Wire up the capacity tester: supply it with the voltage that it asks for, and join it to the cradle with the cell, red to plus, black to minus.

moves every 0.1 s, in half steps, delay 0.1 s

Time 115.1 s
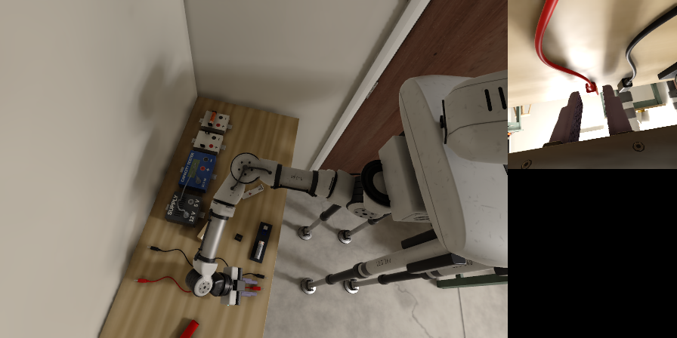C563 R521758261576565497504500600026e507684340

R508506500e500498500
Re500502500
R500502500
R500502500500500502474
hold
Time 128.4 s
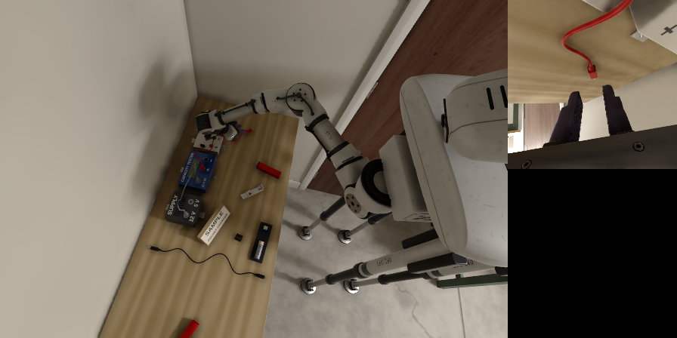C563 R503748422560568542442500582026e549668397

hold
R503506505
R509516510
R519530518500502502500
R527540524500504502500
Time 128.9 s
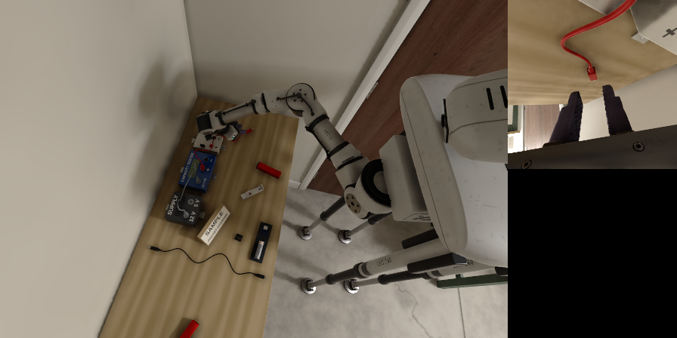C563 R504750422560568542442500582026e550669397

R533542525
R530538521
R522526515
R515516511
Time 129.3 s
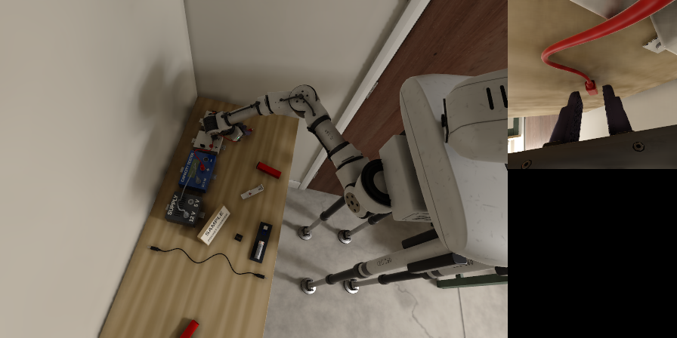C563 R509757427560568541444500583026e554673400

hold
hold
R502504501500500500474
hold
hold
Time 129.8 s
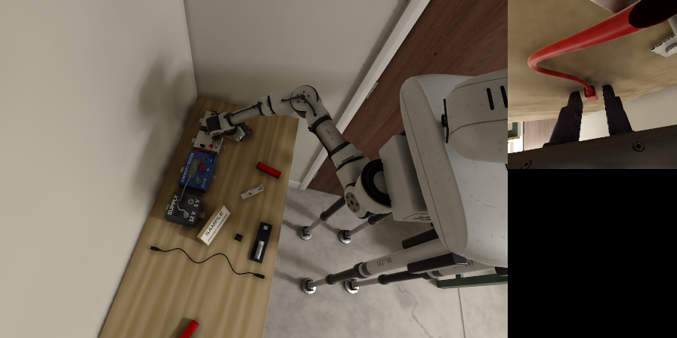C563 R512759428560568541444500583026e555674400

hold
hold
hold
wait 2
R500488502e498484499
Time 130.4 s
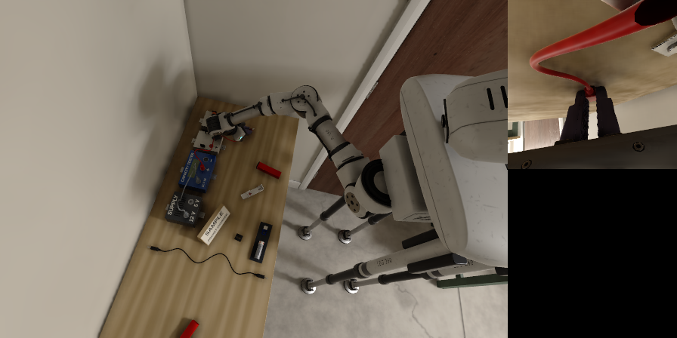C563 R512759428560568541444500583011e555674400

R500468502502500501500
R497438503508500508500
R492422502515502519500
R487424505525504535500
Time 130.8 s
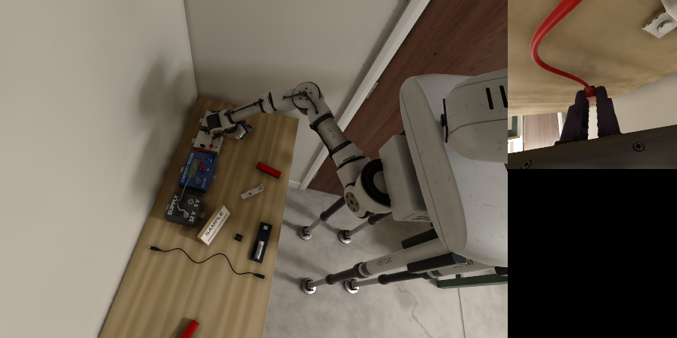C563 R512753429559569543444496583011e557668401

R481440507533506549500
R473452507533508558500e555444507
R467456506528508563500e555452505
R462460506523510566500e557464506
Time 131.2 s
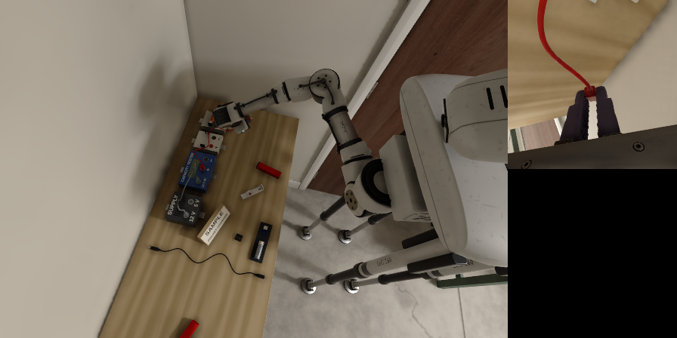C563 R508740430537574556454463580011e567656403

R460462504515512568500
R455462503507512568500
R453464504501512568500
R449470503494514567500e561512511
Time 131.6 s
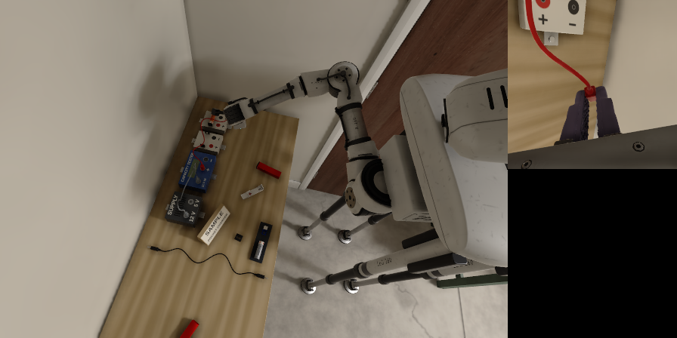C563 R500732430505578563485439577011e579651404

R447474501486514567500e557524512
R442486500480512567500e553544515
R442498500473512565500e550562516
R444514498466512560500
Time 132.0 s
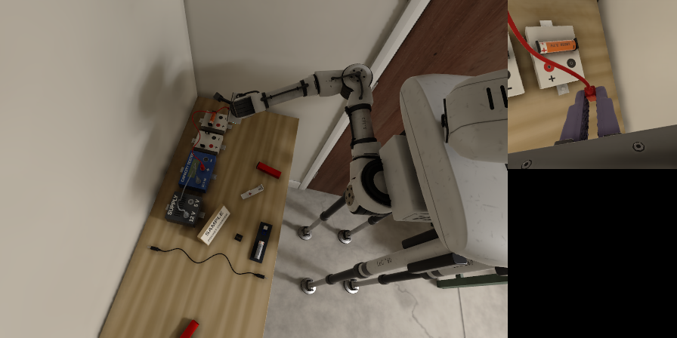C563 R489726431474578557521447582011e591656407

R448524497462512555500
R460538496459510550500
R474550494461506541500
R489560497473504525500e524574498
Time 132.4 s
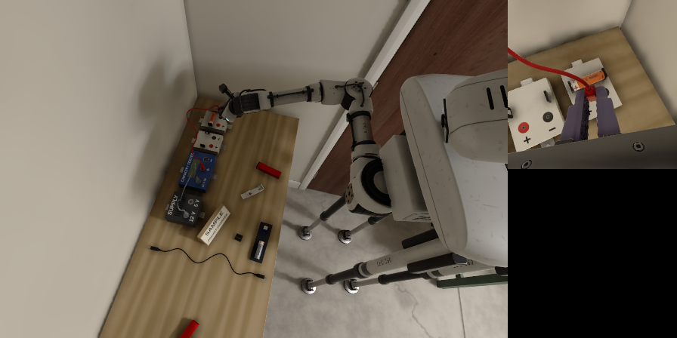C563 R478730430448575539543483589011e599673410

R495560497488502511500e512548497
R497548497
R500530498
R502514500
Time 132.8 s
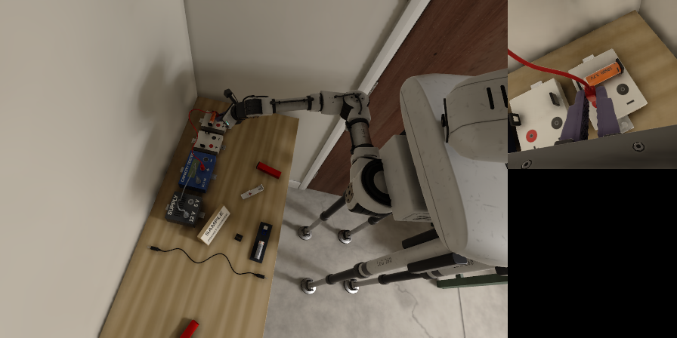C563 R476741429439573531546500589011e602685409

hold
R500500500
hold
hold
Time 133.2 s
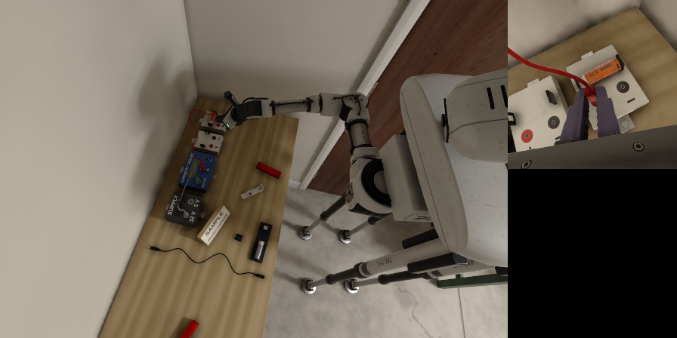C563 R476743429439573531546500589011e602686409

hold
R500506502499500502500
R500514502
R500518502499500502500
R498518500
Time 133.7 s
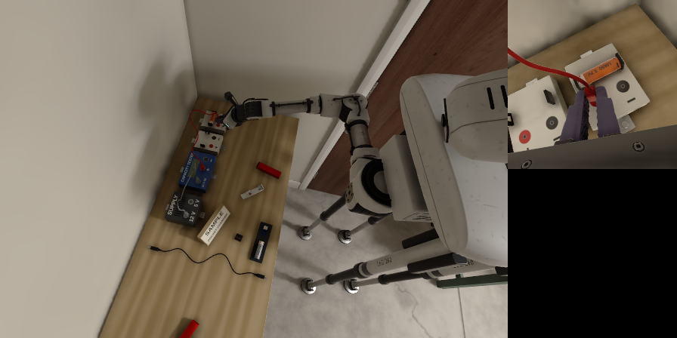C563 R477745429439573531546501589011e602688409

R498516500500500502500
R500514500
R500512500
R500510500
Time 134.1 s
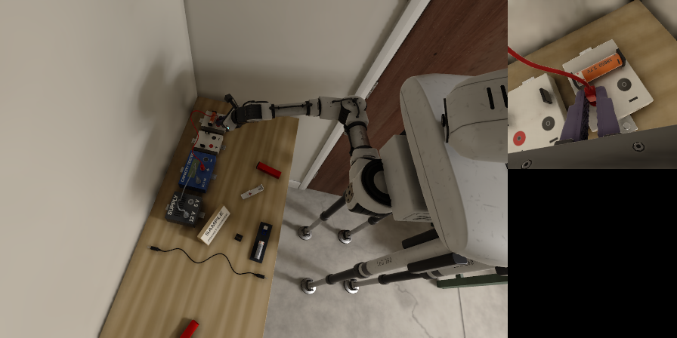C563 R476748429438572531546501589011e602691409

hold
hold
R499510502
R499516502500500498500
R497524503
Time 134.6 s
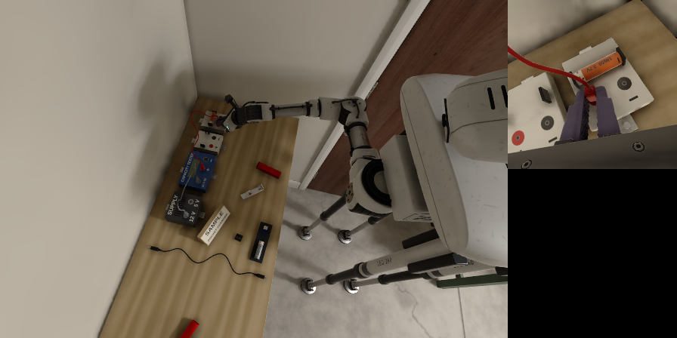C563 R476749429438572531546501589011e602691408

R497530503499500496500e490504501
R495532503
R495534503497500497500
R495528503
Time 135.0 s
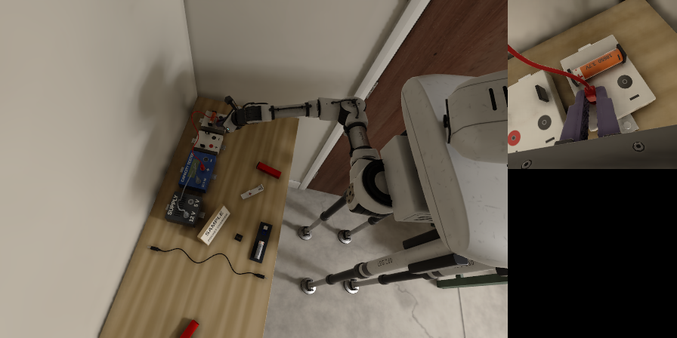C563 R476751429438572531545501589011e602692408

R495526503
R497520503
R499512502500500498500
R498504500
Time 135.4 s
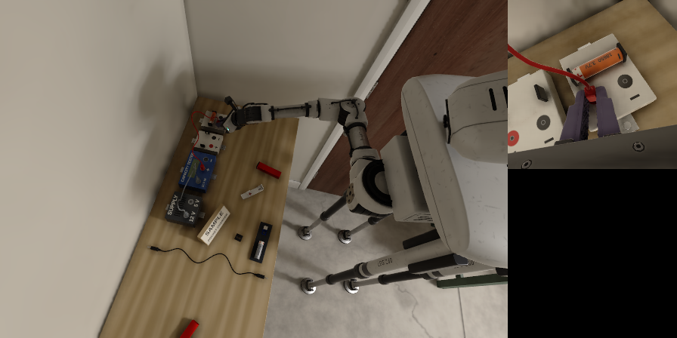C563 R476751429438572531545501589011e602692408

R500500500500502500500
R500498500
hold
hold
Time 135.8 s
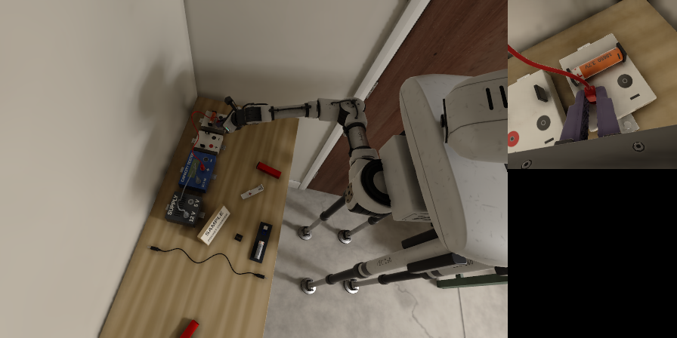C563 R476751429438572531546501589011e602692408

R500498500500500500515
hold
hold
hold
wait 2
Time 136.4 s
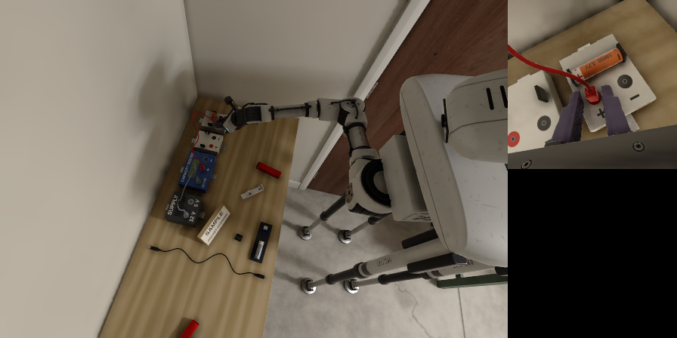C563 R476751429438572531546501589026e602692408

R506496499
R513484495
R529466484498498500500
R548444469e551462497
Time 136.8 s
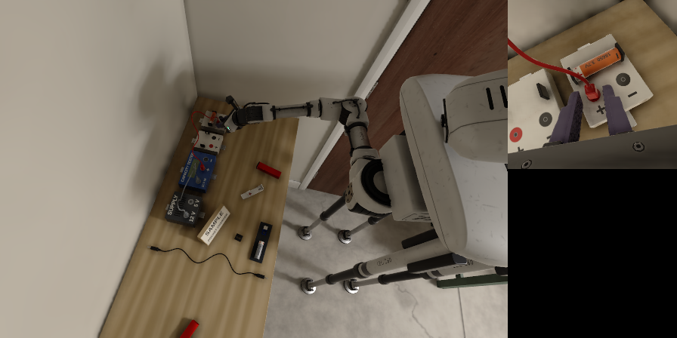C563 R478748429438572531546501589026e603691408

R550438444488494503500e561454495
R537446410472488505500
R522464385460482504500
R513474373454478499500
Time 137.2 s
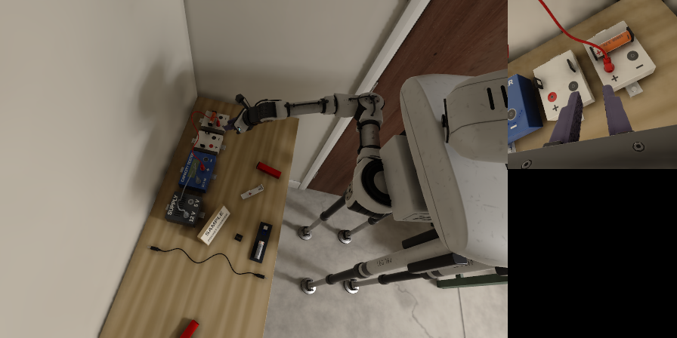C563 R487737415435574518540513591026e614684407

R512478369451476496500e508494498
R512480369452476490500
R514484368452476483500
R516488368455478478500e467514506
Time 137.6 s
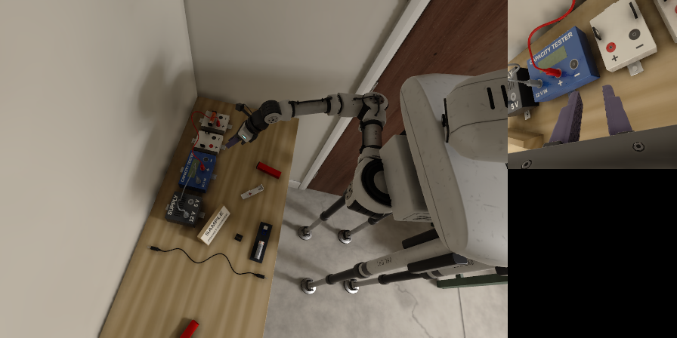C563 R490733389439577484528541587026e617683407

R518490367458478474500e457508509
R518490369461478469500e443504510
R519492371464476464500e431500511
R521496373469476460500e416494509
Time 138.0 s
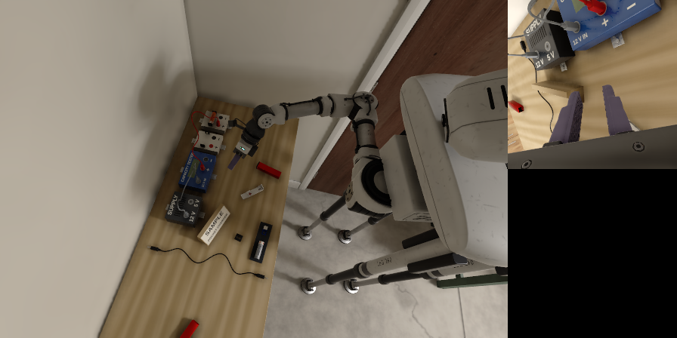C563 R494730362459579453526559577026e609685408

R524498376477478458500e406490505
R525500378482478455500e395488500
R525504380488478453500e387490494
R524506383492478452500e376488484
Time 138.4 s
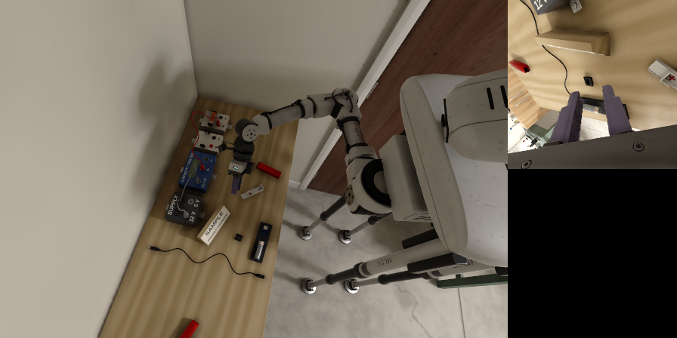C563 R499730340488578439531562572026e590683410

R524508384498478453500e369486473
R525510386504478451500e360482459
R525512386511478454500e359482447
R523514389516478457500e356486429
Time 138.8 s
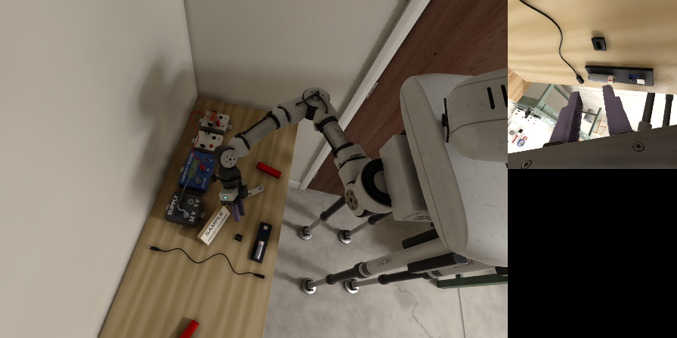C563 R505732313529574440540548578026e564679404

R522516391521476460500
R520520394525476461500
R520524394530478463500
R519524396533478469500e382498367
